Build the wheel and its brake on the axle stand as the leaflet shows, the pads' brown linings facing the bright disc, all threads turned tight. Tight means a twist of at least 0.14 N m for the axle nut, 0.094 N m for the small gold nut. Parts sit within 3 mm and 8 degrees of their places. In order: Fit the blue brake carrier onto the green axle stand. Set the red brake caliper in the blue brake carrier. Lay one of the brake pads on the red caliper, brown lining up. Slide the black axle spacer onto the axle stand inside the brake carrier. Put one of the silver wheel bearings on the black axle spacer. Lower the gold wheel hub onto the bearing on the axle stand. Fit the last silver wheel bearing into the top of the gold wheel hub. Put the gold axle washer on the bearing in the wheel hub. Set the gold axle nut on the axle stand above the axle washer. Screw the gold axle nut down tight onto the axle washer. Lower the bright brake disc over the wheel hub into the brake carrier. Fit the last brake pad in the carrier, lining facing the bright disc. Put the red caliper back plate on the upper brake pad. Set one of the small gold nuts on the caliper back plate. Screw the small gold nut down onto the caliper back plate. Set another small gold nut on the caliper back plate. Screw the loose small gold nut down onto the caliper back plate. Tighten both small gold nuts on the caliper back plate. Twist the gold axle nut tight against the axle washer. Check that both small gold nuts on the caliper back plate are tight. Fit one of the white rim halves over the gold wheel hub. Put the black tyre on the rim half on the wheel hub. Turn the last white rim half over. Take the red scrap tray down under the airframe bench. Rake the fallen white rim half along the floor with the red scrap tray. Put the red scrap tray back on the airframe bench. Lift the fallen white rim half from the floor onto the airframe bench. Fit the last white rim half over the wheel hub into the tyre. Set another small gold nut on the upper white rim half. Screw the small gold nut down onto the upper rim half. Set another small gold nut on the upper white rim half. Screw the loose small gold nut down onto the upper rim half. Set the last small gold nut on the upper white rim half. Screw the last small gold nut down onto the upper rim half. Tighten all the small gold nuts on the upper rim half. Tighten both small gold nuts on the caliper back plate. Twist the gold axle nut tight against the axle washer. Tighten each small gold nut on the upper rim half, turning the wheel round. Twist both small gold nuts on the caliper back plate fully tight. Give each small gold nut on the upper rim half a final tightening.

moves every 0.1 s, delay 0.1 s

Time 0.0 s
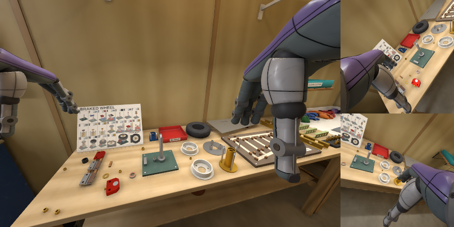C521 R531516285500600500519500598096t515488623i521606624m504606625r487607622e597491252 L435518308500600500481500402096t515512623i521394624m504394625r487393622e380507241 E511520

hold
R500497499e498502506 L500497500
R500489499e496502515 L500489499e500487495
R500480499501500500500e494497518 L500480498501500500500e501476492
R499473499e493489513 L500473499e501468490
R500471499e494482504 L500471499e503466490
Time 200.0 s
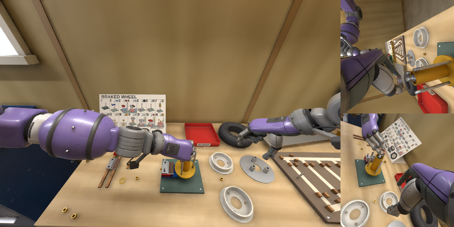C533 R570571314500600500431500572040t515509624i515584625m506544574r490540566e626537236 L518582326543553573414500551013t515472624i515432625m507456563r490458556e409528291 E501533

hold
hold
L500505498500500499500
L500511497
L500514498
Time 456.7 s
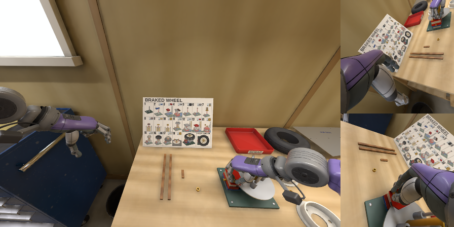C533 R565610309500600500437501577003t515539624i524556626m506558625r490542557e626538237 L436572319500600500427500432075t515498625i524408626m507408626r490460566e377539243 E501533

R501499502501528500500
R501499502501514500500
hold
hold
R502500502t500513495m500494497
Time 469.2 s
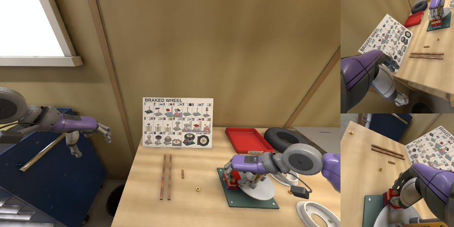C533 R566610310501600500413500549018t515531625i524565625m506563625r490541562e625538240 L436572319500600500427500432075t515498625i524408626m507408626r490460566e377539243 E501533

R499500501499448500500
R499499501500444500500r500500502e483510542
R499499501500442500500i500498500
R499500500500443500500
R499500500500443499500e472506544
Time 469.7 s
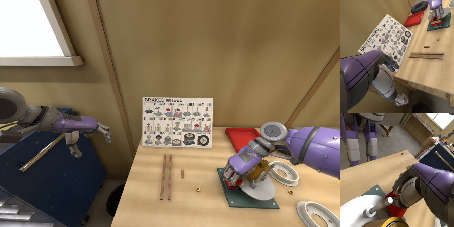C533 R565610310499600501409500458017t515531625i524563625m506563626r490540566e618544258 L436572318500600500427500432075t515498625i524408626m507408626r490460566e377539243 E501533

R500501501500443498500
R500500501500443498500
R500501500500442499500e474499530
R500500501500445499500
R500500500500462498500e486493516
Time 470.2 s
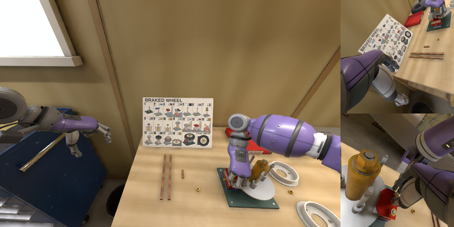C533 R565610310499600500488500401017t515531625i524563625m506563626r490540566e605546276 L436572319500600500427500432075t515498625i524408626m507408626r490460566e377539243 E501533

R500501500500483498500
R501500500500496499500
hold
R500500500t500502500m500498500
R500501500501501500500t500505500i500496500m500494500
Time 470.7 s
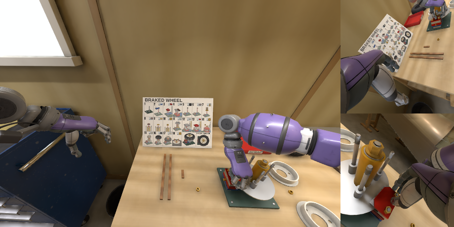C533 R565610310500600500513500401017t515531625i524563625m506563626r490540566e601544280 L436572318500600500427500432075t515498625i524408626m507408626r490460566e377538243 E501533

R500501500501503500500t500505500
R500500500500504500500t500505500i500496500m500499499
R500500501500505500500t500500499i500496500
R500500501500508500500t500500499i500496500m500500499
R501500500500512500500i500495500
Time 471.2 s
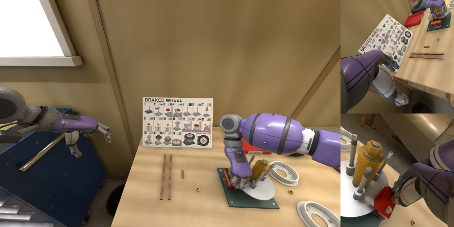C533 R565610310500600500506500400009t515535624i524557625m506561626r490540566e602544280 L436572318500600500427500432075t515498625i524408626m507408626r490460566e377538243 E501533

R501500500500526500500i500495500
R500500500500543500500t500499500e516500483
R501500500500553500500t500504499i499498499m500497499r500500499
R501500500500555501500t501510497i498497498m500494498r500500497
R500500500501555501500t501513496i498495497m499492497e527497464
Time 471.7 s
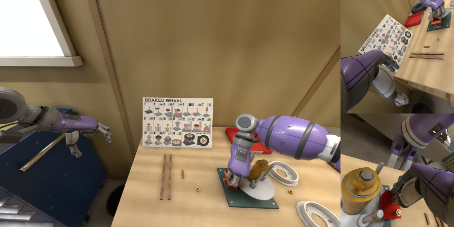C533 R565610310501600500444500417006t515536624i524553625m507562626r490540566e608545273 L436572319500600500427500432075t515498625i524408626m507408626r490460566e377539243 E501533

R500500501501557501500r500500497
R500500501501556501500i499494497m499491496r500500497
R500500501501555500500i499495498
R500500502501554500500r500500497
R501500502501552500500i499496499
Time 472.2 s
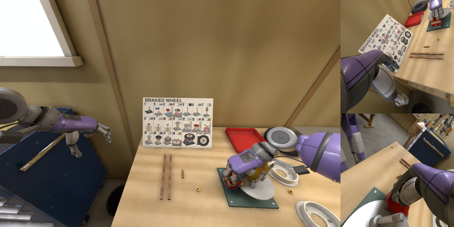C533 R565610309501600500400501502001t517540623i523552624m506561625r490541561e621542253 L436572319500600500427500432075t515498625i524408626m507408626r490460566e377539243 E501533

R501500503501548500500t498507497r500501497
R502500503501542500500
R502500503502536500500
R502500503502535500500t496508497r500501498
R503500503501534500500
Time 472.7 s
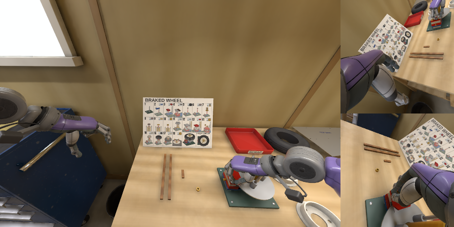C533 R565610309500600499430500571001t517540623i524551624m506560625r490542557e626538239 L436572319500600500427500432075t515498625i524408626m507408626r490460566e377539243 E501533

R503500503501535499500
R503499503501531499500
R504499503501518499500
hold
R505499503501501498500
